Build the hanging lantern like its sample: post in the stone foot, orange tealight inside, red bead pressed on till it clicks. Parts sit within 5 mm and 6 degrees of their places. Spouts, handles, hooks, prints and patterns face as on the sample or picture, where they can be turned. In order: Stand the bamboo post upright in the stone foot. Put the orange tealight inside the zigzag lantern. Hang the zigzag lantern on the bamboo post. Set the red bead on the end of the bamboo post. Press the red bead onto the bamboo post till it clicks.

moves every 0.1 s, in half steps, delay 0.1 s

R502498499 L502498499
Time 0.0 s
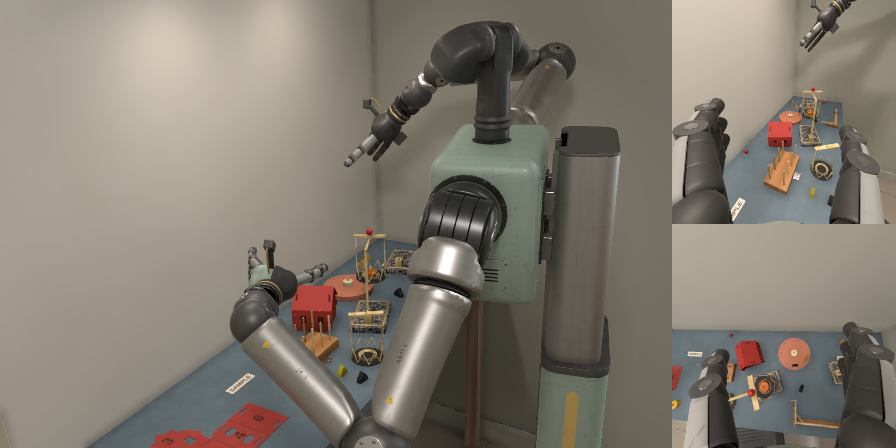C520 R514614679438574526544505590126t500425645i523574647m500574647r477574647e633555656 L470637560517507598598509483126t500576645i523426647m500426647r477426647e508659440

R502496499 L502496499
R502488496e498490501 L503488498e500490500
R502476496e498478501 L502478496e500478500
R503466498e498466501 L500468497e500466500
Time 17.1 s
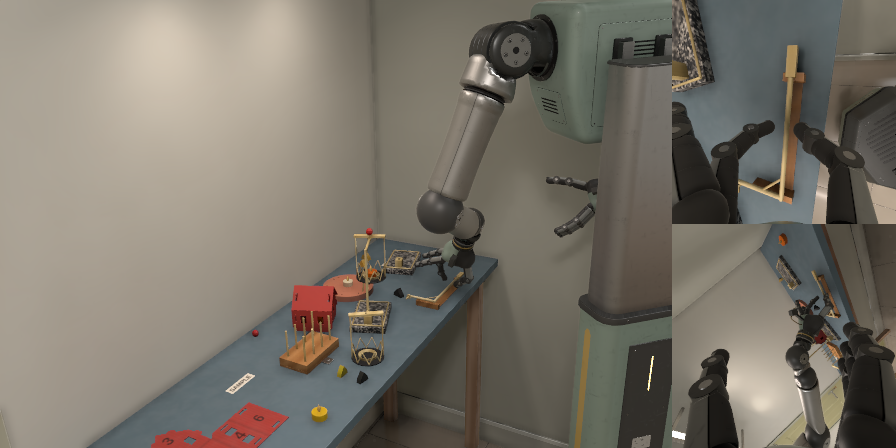C520 R642650664413533536504578438126t500425645i523574647m500574647r477574647e764595599 L576708678487590541579535450021t500520644i523398629m500482647r477398629e551618578

L498514501
hold
hold
hold
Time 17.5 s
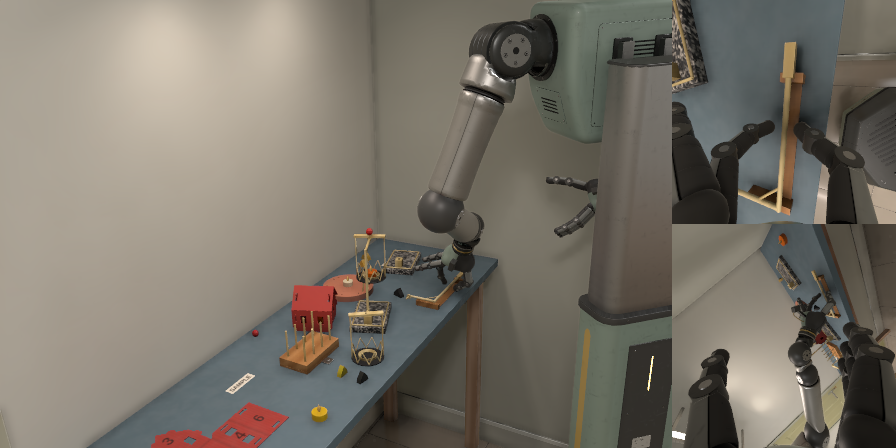C520 R642650664413533536504578438126t500425645i523574647m500574647r477574647e764595599 L576710678487590541579535450021t500520644i523398629m500482647r477398629e552618579

Lt500498501m500504500
Lt500496501m500505500
Lt500496500m500505500
Lt500495500m500505500
Lt500494500m500505500
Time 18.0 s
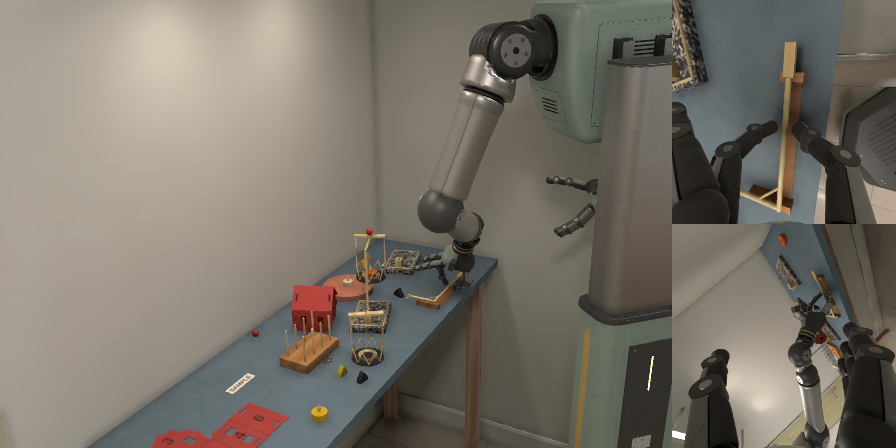C520 R642650664413533536504578438126t500425645i523574647m500574647r477574647e764595599 L576710678487590541579535450012t500517645i523398629m500487647r477398629e552618579

Lm500505500
Lt500495500m500506500
Lt500495500m500506500
Lt500494498m500509496
Lt500484492i500504503m500524486r500504503
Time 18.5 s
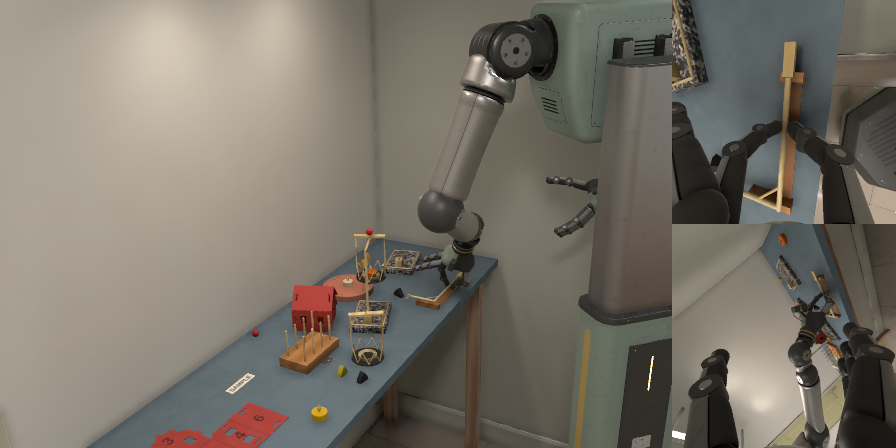C520 R642650664413533536504578438126t500425645i523574647m500574647r477574647e764595599 L576710678487590541579535450003t500512646i523398629m500491648r477398629e552618579

Lt500475485i500506505m500537473r500506505
Lt500472482i500506505m500540469r500506505
Lt500472483i500506505m500540470r500506505
Li500506505r500506505
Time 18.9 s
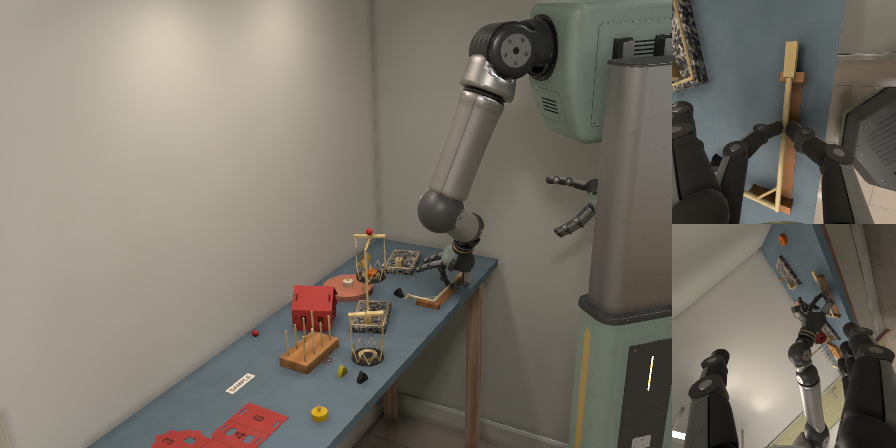C520 R642650664413533536504578438126t500425645i523574647m500574647r477574647e764595599 L576710678487590541579535450000t500510644i523403634m500492646r477403634e552618579

Li500507505r500507505
L499492498i500507504r500507504
L499486498
L500478497i500505503r500505503
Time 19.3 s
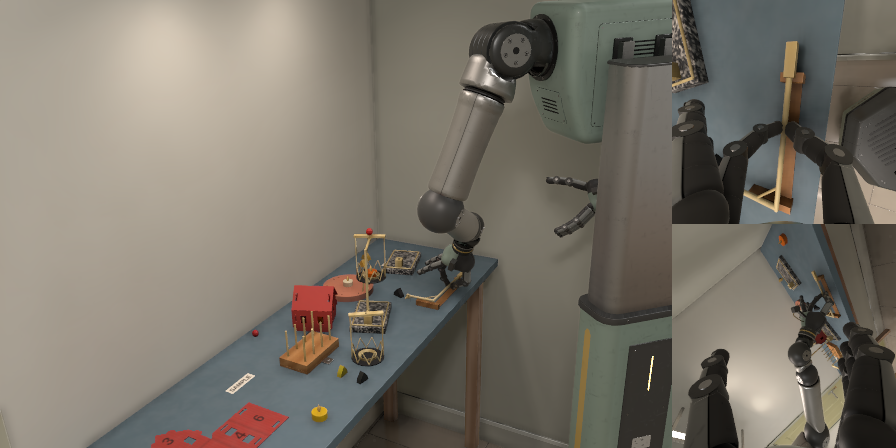C520 R642650664413533536504578438126t500425645i523574647m500574647r477574647e764595599 L575709678487590541579535450000t500510644i523412640m500492646r477412640e551618578

L502478499i500507504m500541469r500507504
L502482499
L502490499
L499496498
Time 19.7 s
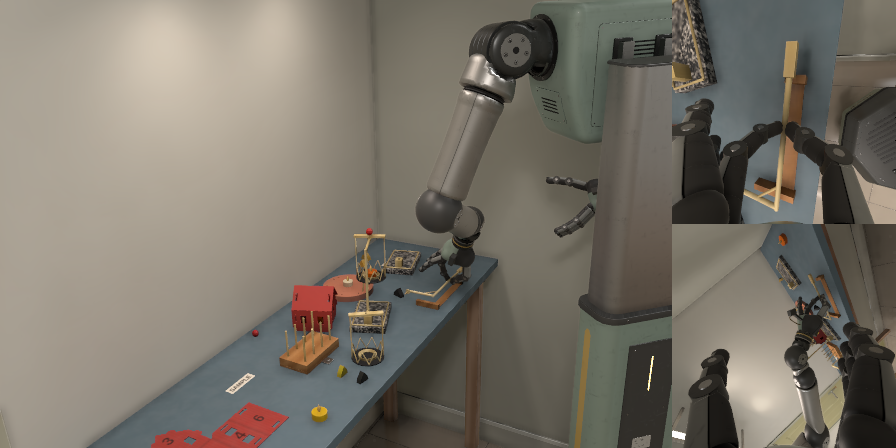C520 R642650664413533536504578438126t500425645i523574647m500574647r477574647e764595599 L576705678487590541579535450000t500510644i523418644m500492646r477418644e551618577

hold
Li500502501r500502501
hold
L499498498500500503500
L496494501500504507500
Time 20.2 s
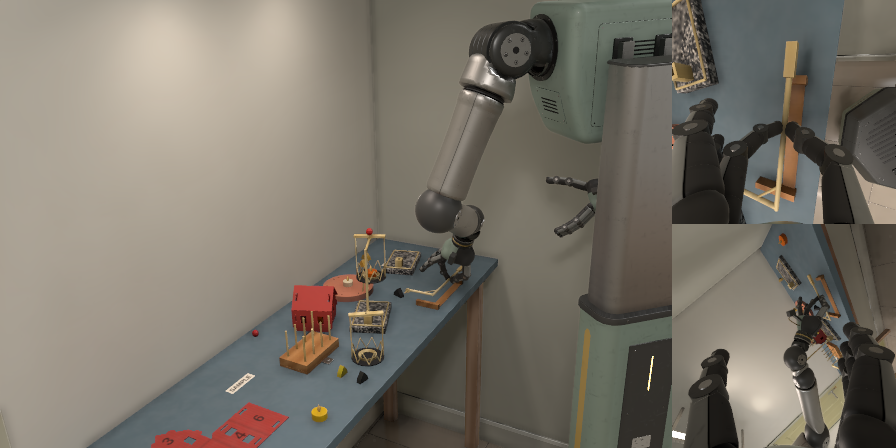C520 R642650664413533536504578438126t500425645i523574647m500574647r477574647e764595599 L575705678486590541579535450000t500510644i523420645m500492646r477420645e550618577

L489490506499510516500
L483488510500516523500
L478486514498520527500
L475486514497520530500
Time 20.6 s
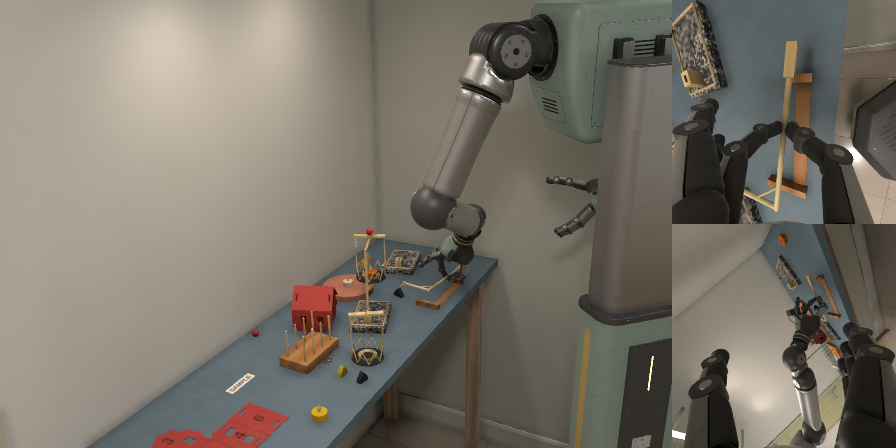C520 R642650664413533536504578438126t500425645i523574647m500574647r477574647e764595599 L572703680477588542567546441000t500510644i523421645m500492646r477421645e546616583

L475486517497520532500
L476488518497520532500
L476488521496518531500
L474488522496518531500e483486560
